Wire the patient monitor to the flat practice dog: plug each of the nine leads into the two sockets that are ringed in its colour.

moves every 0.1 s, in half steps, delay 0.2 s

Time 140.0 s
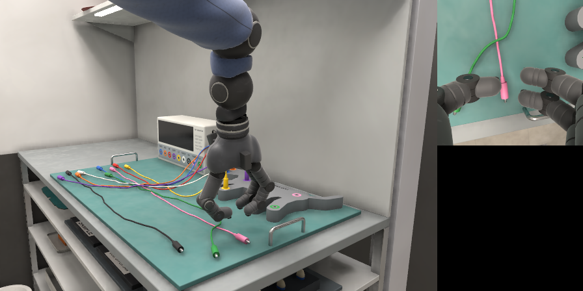C511 R511573419505599513584489553020t500478659i515521660m485521660e446454328

R500510500480492498500
hold
hold
hold
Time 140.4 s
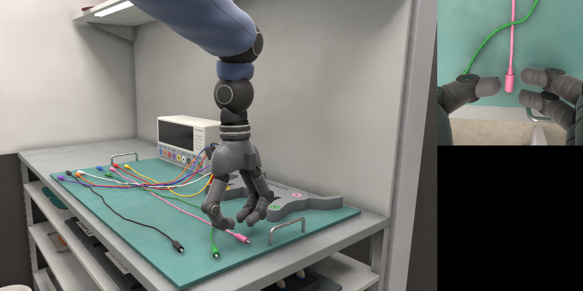C511 R511576417505600494578500562020t500478659i515521660m485521660e449452340

hold
hold
R496510504500502500500
R496522504
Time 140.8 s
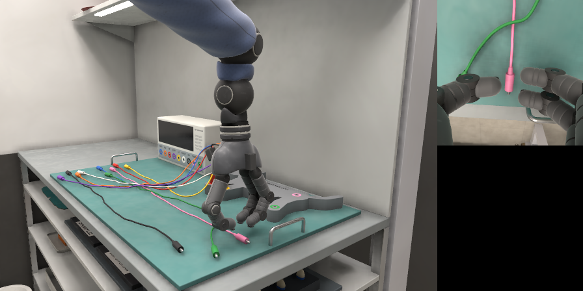C511 R511576417505600494578500562020t500478659i515521660m485521660e449452340

R496528502500502500500
R498524502
R498518502e500510514
R498510502
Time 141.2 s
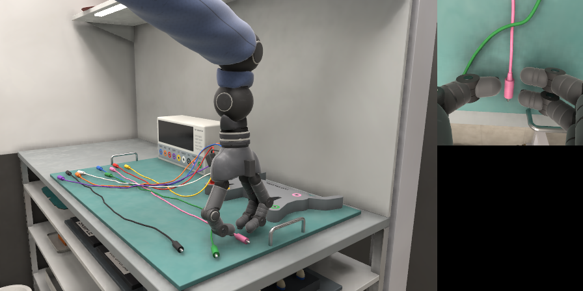C511 R511581417505600494579500561020t500478659i515521660m485521660e448455342

R498502502
R496502500
hold
R496502500498500500500
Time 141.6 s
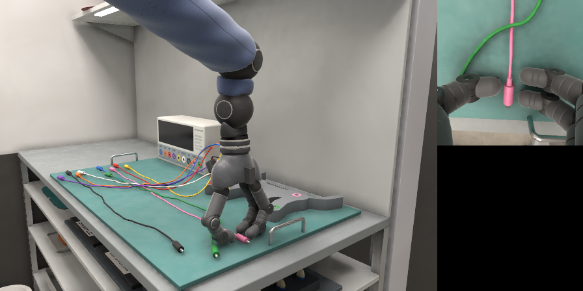C511 R511583418505600494579500561020t500478659i515520659m485521660e448455342

hold
Rt500504500i500497501m500496500
Rt500505500i500496501m500495500
Rm500495500
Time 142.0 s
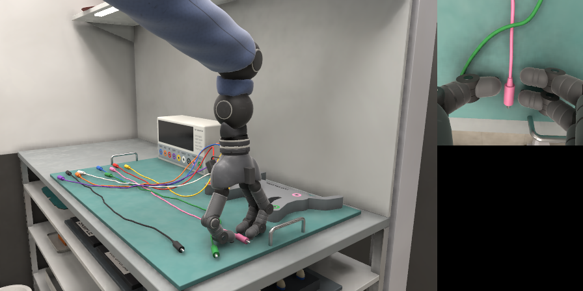C511 R511583418505600494579500561020t500478659i515520659m485521660e448455342

Rt500503500i500496501m500495500
Rt500503500i500496501m500495500
Rt500503500i500496501m500495500
Rt500498500i500496501m500500499
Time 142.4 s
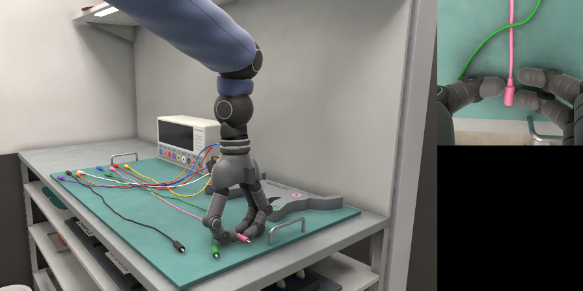C511 R511583418505600494579500561011t500483659i515517659m485515660e448455342

Rt500498500i500496501m500501500
Ri500495501
R496502500
Ri500495501
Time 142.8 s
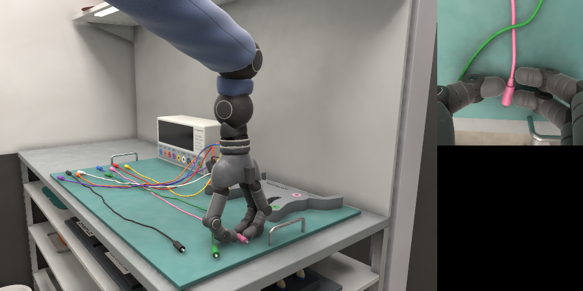C511 R511583418505600494579500561009t500482659i515514660m485514660e448455342

R496502500i500495501
Ri500495500
Ri500495500
Ri500495500
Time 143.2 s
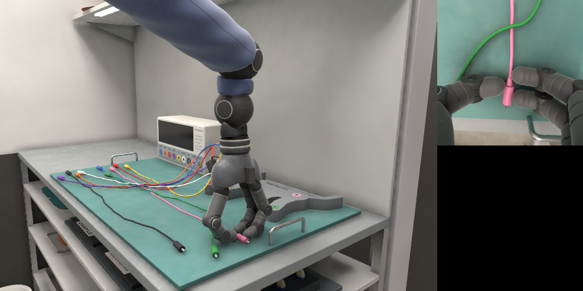C511 R511583418505600494579500561008t500482659i515510660m485514660e448455342

Ri500495500
Ri500495500
Rt500502499i500499500m500499499
Rt500509496i500495497m500493497
